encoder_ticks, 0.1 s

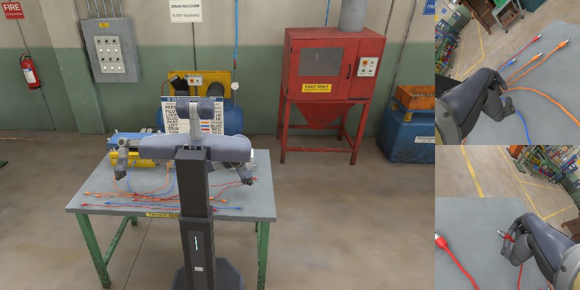R joints -71 60 102 108 -94 -93 99, 295 -252 49, 2 -2 -100, -75 -66 0, 1, tips 18 36 105, 18 58 107, 7 45 63, -10 42 56, -22 42 51. L joints 14 70 86 69 -107 -90 99, 264 581 77, 0 3 -100, 100 1 0, 9, tips 17 -30 106, 17 -65 108, 6 -43 74, -10 -40 66, -21 -39 59. Torso joints 640. Base. Camera -1208 -265 1232, 85 11 -51, 11 -99 -3
1236,2726,3213,3274,977,993,3173,1,18,36,105,18,58,107,7,45,63,-10,42,56,-22,42,51,2210,2849,3030,2835,830,1023,3170,9,17,-30,106,17,-65,108,6,-43,74,-10,-40,66,-21,-39,59,640,0,0,2048

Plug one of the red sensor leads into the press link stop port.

1184,2734,3205,3260,965,1016,3147,0,21,52,95,22,42,97,7,45,63,-10,42,56,-22,42,50,2210,2849,3030,2835,830,1023,3170,9,17,-30,106,18,-65,108,6,-43,75,-10,-40,66,-21,-39,59,639,0,0,2048
